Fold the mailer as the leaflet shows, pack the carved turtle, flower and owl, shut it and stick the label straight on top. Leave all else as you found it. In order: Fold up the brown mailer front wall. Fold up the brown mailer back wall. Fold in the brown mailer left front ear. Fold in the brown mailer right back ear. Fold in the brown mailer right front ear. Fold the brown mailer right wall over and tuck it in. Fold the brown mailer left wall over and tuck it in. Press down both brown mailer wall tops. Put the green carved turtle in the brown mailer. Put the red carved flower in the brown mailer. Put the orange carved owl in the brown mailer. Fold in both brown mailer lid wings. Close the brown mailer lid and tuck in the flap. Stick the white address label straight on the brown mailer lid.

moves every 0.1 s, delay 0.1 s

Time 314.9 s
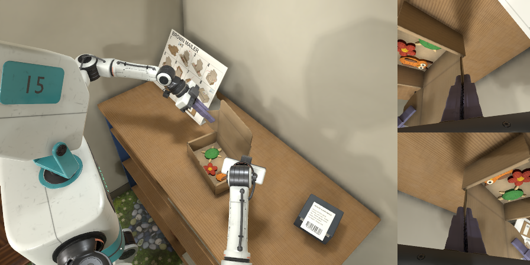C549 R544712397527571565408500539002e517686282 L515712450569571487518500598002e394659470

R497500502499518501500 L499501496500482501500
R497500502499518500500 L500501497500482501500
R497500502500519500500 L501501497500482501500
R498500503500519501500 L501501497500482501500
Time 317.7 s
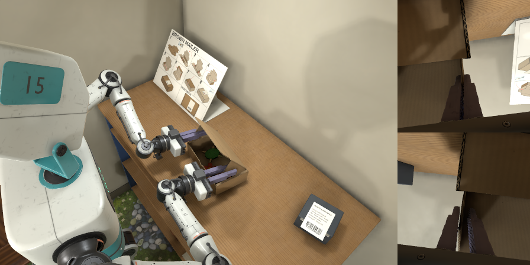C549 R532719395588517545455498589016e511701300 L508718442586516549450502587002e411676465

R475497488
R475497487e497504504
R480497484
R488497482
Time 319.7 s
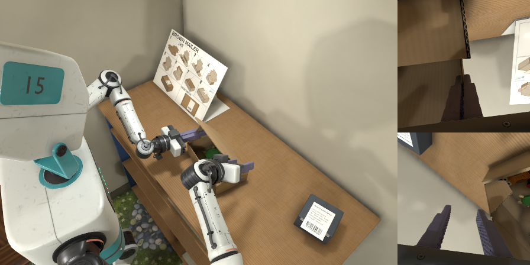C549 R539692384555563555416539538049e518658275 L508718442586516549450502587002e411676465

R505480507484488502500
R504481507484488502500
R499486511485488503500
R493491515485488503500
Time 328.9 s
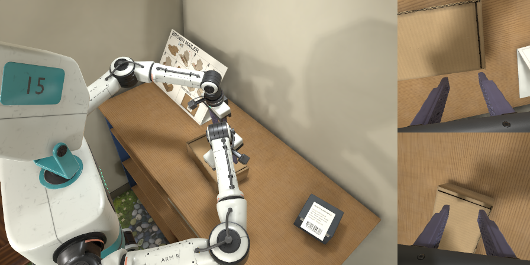C549 R532714391519594528428533438055e519659293 L519714441514599508447501585036e436648447

R543500470512489493500
R543499470511489493494
R542499470511489493500
R542499470512489493495
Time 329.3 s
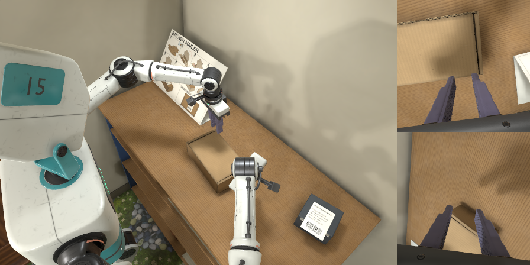C549 R550714378522585548443551435044e518665270 L518714441512599507447500585032e436648446

R542499470512489493500
R542499470511489493495
R541499470511489492500e490512478
R540500468512490492497
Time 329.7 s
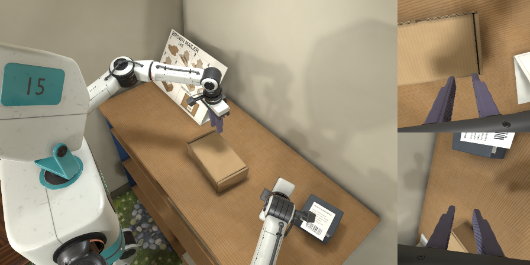C549 R569713365520573565460567438034e514672257 L518714441512599507447500585032e436648447

R536502464513494491500
R530506460513498491500
R521509458513503490500
R513511458513508491500 L499500500
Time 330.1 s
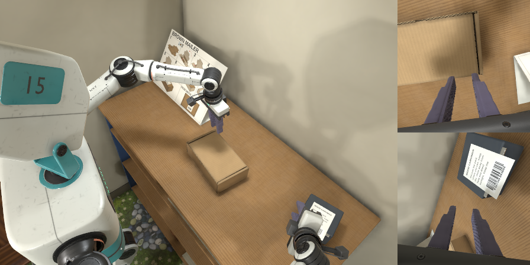C549 R584715349524556580473582450031e507679247 L519714441512599508447500585032e436648447

R507513458513511492500
R504512461512511492500
R502508476507507495500e484500483
hold
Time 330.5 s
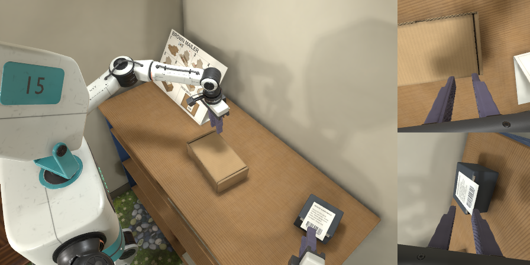C549 R587720331542537583477592470031e497682235 L518714441512599508447500585032e436648447

R500501501
hold
hold
hold
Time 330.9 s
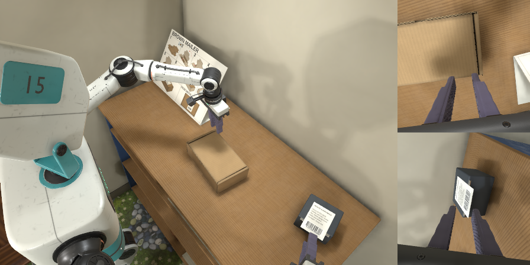C549 R588720331542537583477593471031e497681235 L518714441512599508447500585032e436648447

hold
R504509509504500497500e501519507
R509517517507500494500e501537515
R512520518507500495500e503538520
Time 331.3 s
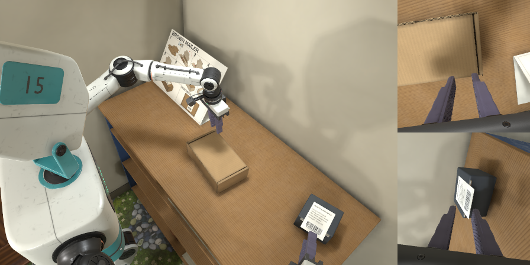C549 R589724335543531585481595475031e497689238 L518714441512599508447500585032e436648447

R514512516504500496500e505529521
R513506516502500498500e506520520
R511503514e507513518
R507501509e504507511
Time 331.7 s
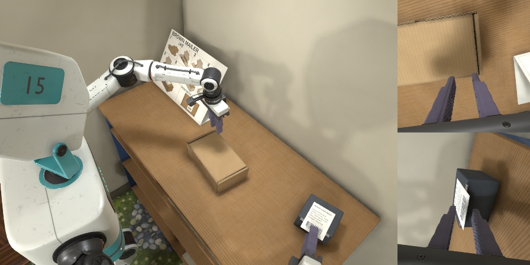C549 R595727342544525586484597480031e500699247 L518714441512599508447500585032e436648447

hold
hold
R500500500500501500469
hold
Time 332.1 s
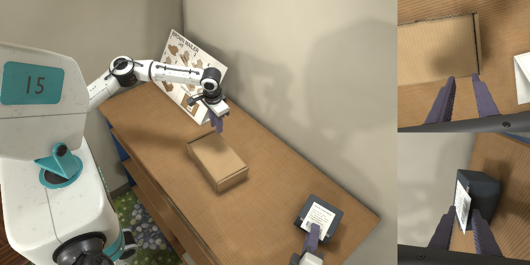C549 R595728342545525586484597480031e500700248 L518714441512599508447500585032e436648447

hold
hold
hold
hold
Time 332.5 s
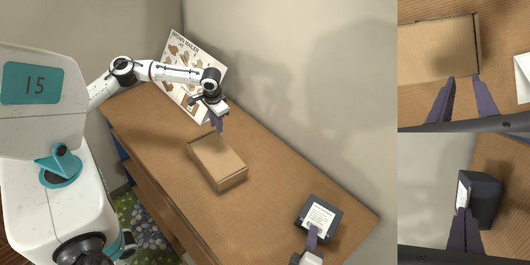C549 R595727343545525586485597480000e500700248 L518714441512599508447500585032e436648447

hold
hold
R500503499
R500495500
R501487501e502496499
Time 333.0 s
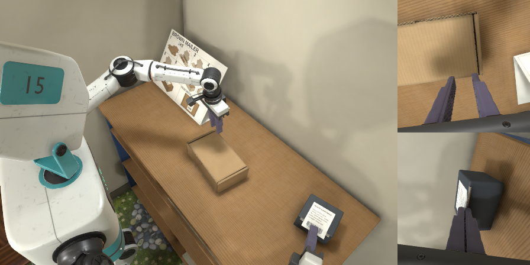C549 R595726343545525586484597480000e500699248 L518714441512599508447500585032e436648447

R502479502e502497500
R502479502e503496501
R503479503e504493500
R501479504e504491499
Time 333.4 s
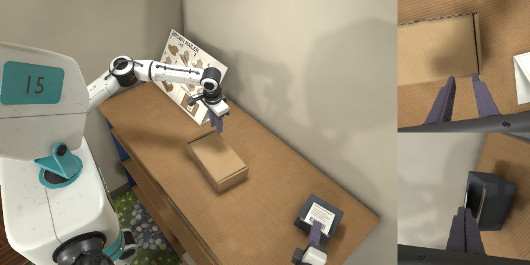C549 R596717344545525586484597480000e501697248 L518714441512599508447500585032e436648447

R490478512500501500500
R478477520500502500500
R472485523500503500500
R473494523500503500500
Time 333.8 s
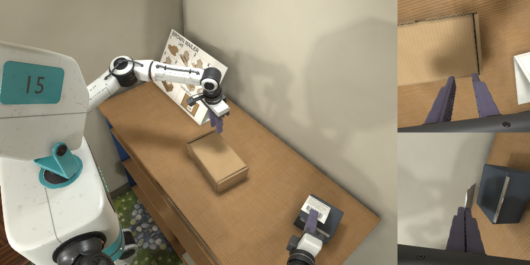C549 R589709351547526584484597480000e501690243 L518714441512599508447500585032e436648447

R475498522500503501500
R479498518500502501500
R482499515500502500500
R484500514
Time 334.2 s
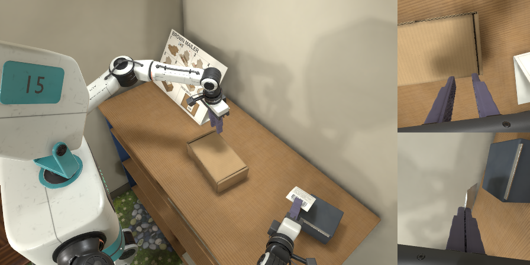C549 R579708359550526582483597480000e502683242 L518714441512599508447500585032e436648447

R484500513
R485500513500502500500
R477500520500503500500
R468499528500504500500
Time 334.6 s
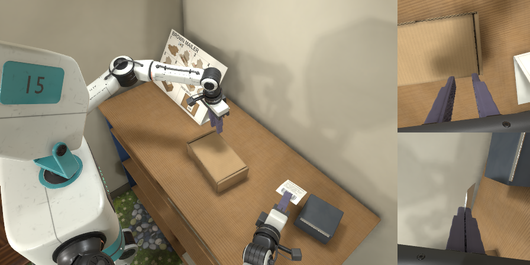C549 R571708365552526581482596480000e501692244 L518714441512599508447500585032e436648447

R464497532501505500500 L500500500
R463498532501505500500
R463500532500505500500
R462501533500505500500
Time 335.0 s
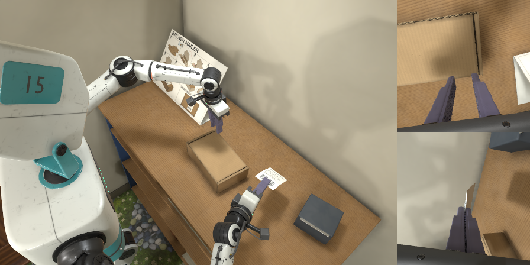C549 R554708379558526577480596482000e499709256 L518714441512599508447500585032e436648447

R462502533500505499500
R462503532500505499500 L502500498
R462504532500505500500 L512502484
R463505532500505500500 L524505468
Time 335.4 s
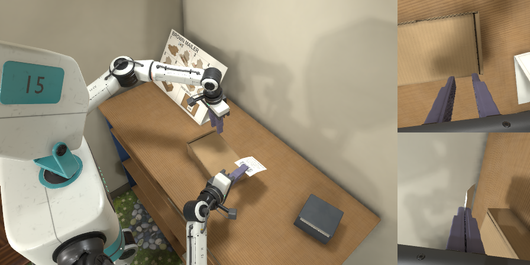C549 R537709393564526573480597484000e495722275 L520714438512599507447500585032e438649444

R463505532500505500500 L531506459e531506461
R463506532500506500500 L530506459e528505458
R462505533500506500500 L519503474
R463505532500505500500 L507501491
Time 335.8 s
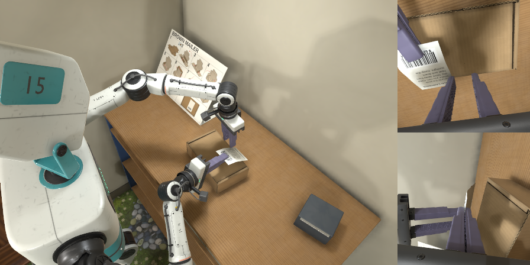C549 R521711407570526567478597486000e486731297 L532716423511599508447499585032e450651429

R476503521 L501500500
R491501507
hold
hold
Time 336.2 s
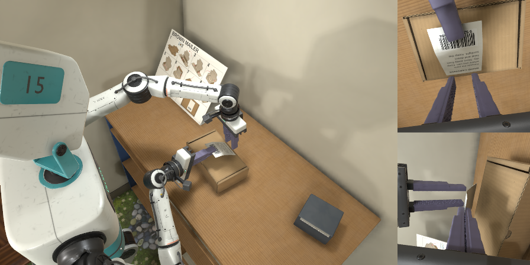C549 R514712412572526565478597486000e481732305 L532716423512599508447500585032e450651429

R501508501500501500500
R501515500500502500500
R498518499499501501500
R497518497498500503500 L500501500
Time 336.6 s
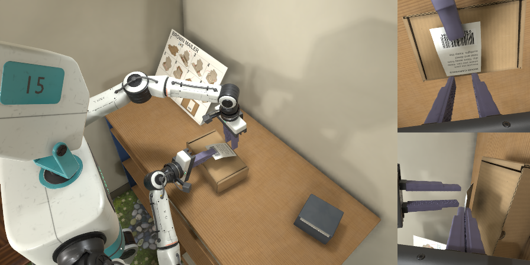C549 R514717412572526564477596486000e480733303 L532716423512599508447500585032e450651429

R496518497496500506500 L497508498
R497518498494500510500 L494517496
R498515499492500513500 L493520496
R498512499492500514500e504494515 L493519496
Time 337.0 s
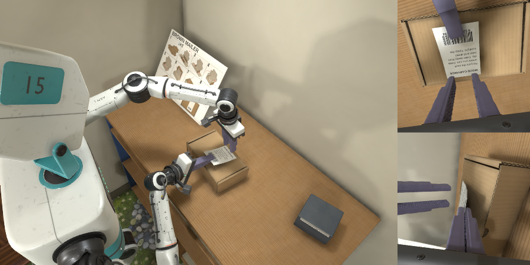C549 R513724411568541561465591478000e479734305 L530722421512599508447500585032e449653432

R498507499495500509500 L495517497
R499503500498500503500 L499513499
L500511500
L500510500
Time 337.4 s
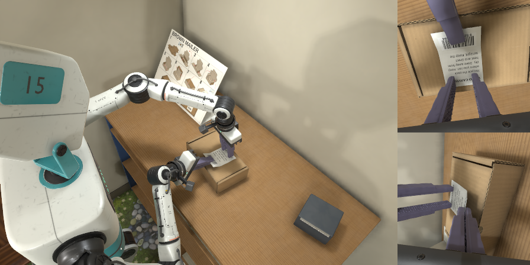C549 R512726411564549559457587474000e480732308 L529728421512599508447500585032e448656433

L500506500
L499504499
L494499496
L487494493
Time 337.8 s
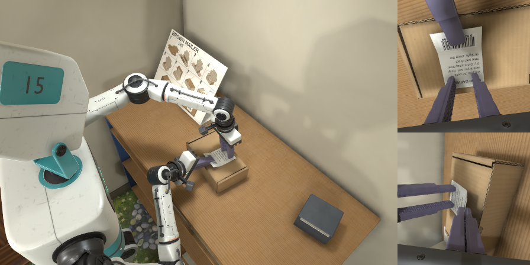C549 R512726411564549559457587474000e479732308 L528728420512599508447500585032e448656434

L484495491e491490511
L485501492e493493509
L491507495e496498505
R501500500 L497508498
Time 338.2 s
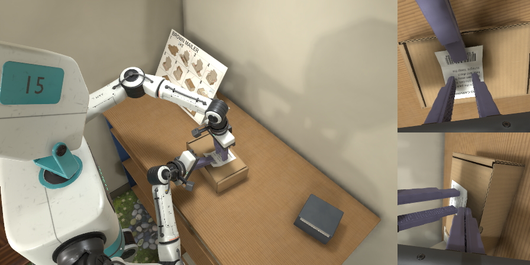C549 R512726411564549559457587474000e480732308 L523728417512599508447500585032e445653438

R501497500 L500506499
R502494501500500500513
R502493501
hold
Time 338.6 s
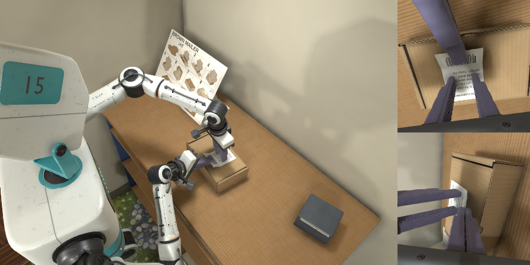C549 R512726411563551558456586473000e480732309 L523728417512599508447500585032e445653438

hold
hold
hold
R499502500
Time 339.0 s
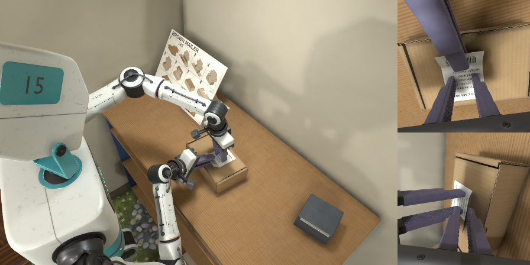C549 R513725411564549559457587474013e480732309 L523729416512599508447500585032e445653438

R493500496
R486499492
R483499490
R486498487500500500512
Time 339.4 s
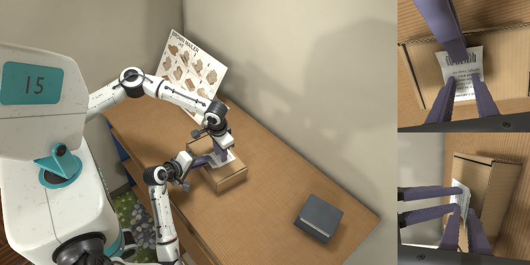C549 R508724408564549559457587474013e478733307 L523729416512599507447500585032e445653438

R502492477498500503500
R520487466496500506523 L500504500
R529484461495500508500 L496497498
R529484460495501508527 L490490495
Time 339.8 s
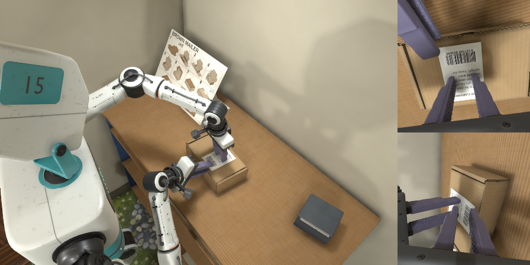C549 R513719395560557556451582470036e483732302 L522729416512599508447500585032e444653438

R528483460496501507500 L481489489
R528483460496500507512 L473495485
R528483460495500507500 L480503488
R526485463495501507500 L493508495
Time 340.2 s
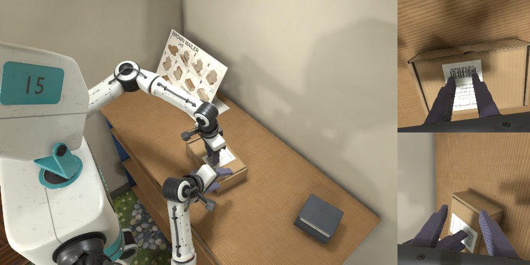C549 R526712377553566552443574465060e492727296 L513726411513599508447500585032e440649443

R516491477497501505500 L499512499
L499511499
L499506500
L499502500499501501503
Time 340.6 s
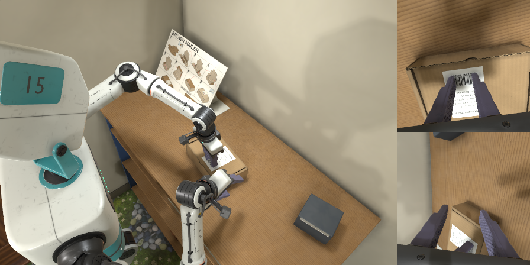C549 R530709371551570550439570463060e495724295 L513729410513599508447500585032e441651443

L499487502e498490499
L500469506500500500514
R500499500 L504459514
L505462522500500500514
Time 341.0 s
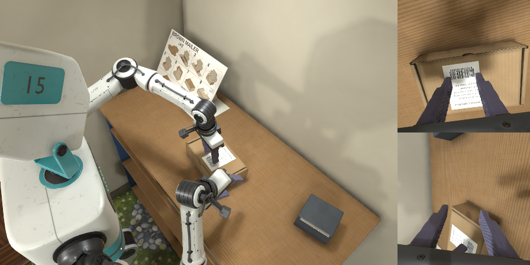C549 R530709371551570550439570463060e495724295 L513718413513599507448500585046e439646443

L507467528
L507471529
L504483518
hold
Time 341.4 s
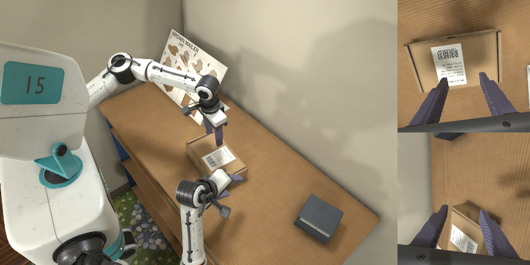C549 R530709372551570550439570463060e495724295 L515707424512599507448501585060e436643444

L501500500
hold
hold
hold
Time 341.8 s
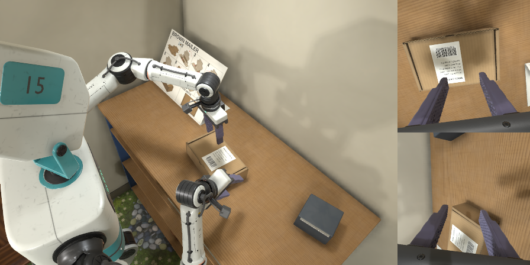C549 R530709372551570550439570463060e495724295 L516706424512599507448500585060e437643444

hold
hold
hold
hold
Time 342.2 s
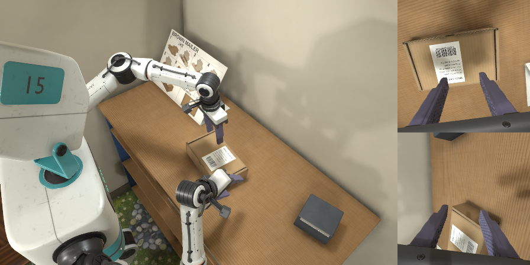C549 R530709372551570550439570463060e495724295 L516707424512599507448500585060e437643444

hold
hold
hold
hold
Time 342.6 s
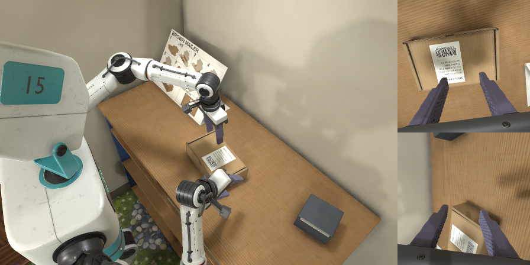C549 R530709372551570550439570463060e495724295 L516707424512599507448500585060e437643444

done
